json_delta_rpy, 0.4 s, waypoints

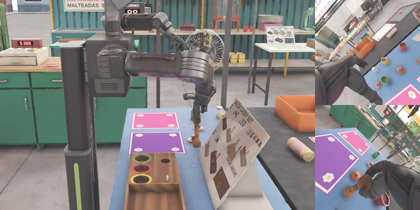R 411 5 148, 0 0 -100, -3 100 0, 29, tips 13 18 104, 20 61 106, 5 59 105, -8 33 51, -18 33 46. L 342 352 372, 0 0 -100, -100 0 0, 81, tips 13 11 103, 20 -89 104, 5 -89 105, -9 -34 56, -18 -32 50. Base. Camera 237 -1419 670, 0 95 -31, 100 0 0

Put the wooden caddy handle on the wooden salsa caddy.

{"right": {"position": {"x": -8.6, "y": -50.8, "z": 42.9}, "rotation": {"roll": -0.1, "pitch": 0.0, "yaw": 9.8}, "grip": 0.18, "thumb": {"thumb_x": 1.4, "thumb_y": 18.8, "thumb_z": -5.0}, "index": {"index_x": -1.5, "index_y": -11.1, "index_z": -2.3}, "middle": {"middle_x": -0.2, "middle_y": -9.3, "middle_z": -3.2}, "ring": {"ring_x": 0.0, "ring_y": 0.0, "ring_z": -2.0}, "little": {"little_x": 0.0, "little_y": 0.0, "little_z": -2.0}}, "left": {"position": {"x": -0.1, "y": -0.2, "z": 0.1}, "rotation": {"roll": 0.1, "pitch": -0.1, "yaw": 0.0}, "thumb": {"thumb_x": -0.1, "thumb_y": -0.3, "thumb_z": 0.1}, "index": {"index_x": 0.1, "index_y": -0.1, "index_z": 0.0}, "middle": {"middle_x": -0.4, "middle_y": 0.0, "middle_z": 0.0}, "ring": {"ring_x": -0.1, "ring_y": -0.3, "ring_z": 0.0}, "little": {"little_x": 0.3, "little_y": 0.0, "little_z": 0.0}}}
